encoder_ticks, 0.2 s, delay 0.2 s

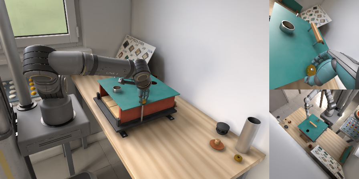R joints -71 -49 -91 112 -20 50 -57, 406 -159 160, 0 0 -100, 77 64 0, 39, tips 12 13 105, 18 65 105, 4 65 105. Torso joints 515. Base. Camera 7 -748 601, 45 75 -48, 87 -50 4
1236,1492,1013,3323,1821,2622,1400,39,12,13,105,18,65,105,4,65,105,515,0,0,2048

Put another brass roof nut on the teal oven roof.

1155,1530,919,3232,1821,2557,1512,42,13,12,104,18,66,105,4,67,105,515,0,0,2048
